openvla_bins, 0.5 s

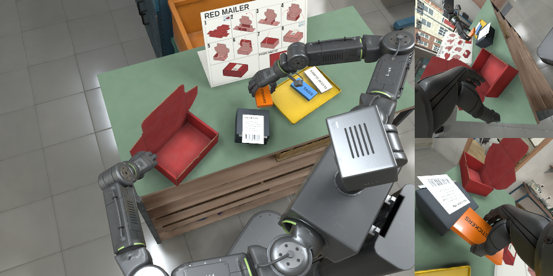R 202 -166 1350, 1 44 90, -99 14 -6, 52, tips 13 7 105, 17 73 106, 3 72 105, -11 72 102, -23 70 92. L -200 105 1155, -22 28 93, -70 62 -35, 72, tips 13 3 104, 18 -81 105, 3 -82 105, -11 -82 102, -23 -82 89. Base. Camera 1246, 2 -44 -90

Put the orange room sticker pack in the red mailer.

19 164 106 126 170 217 120 128 128 128 128 128 128 128 128 128 128 128 128 128 128 128 128 128 128 128 128 128 226 128 128 128 128 128 128 128 128 128 128 128 128 128 128 128 128 128 128
